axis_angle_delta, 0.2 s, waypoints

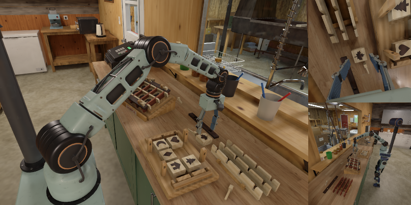R 636 148 87, -2 0 -100, -100 0 2, 72. Base. Camera 85 -436 650, 36 79 -49, 91 -41 2

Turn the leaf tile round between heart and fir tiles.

position: 0.0 0.0 -0.8; rotation: 0.27 -0.96 -0.04 0.7
base: 0.0 0.0 0.0
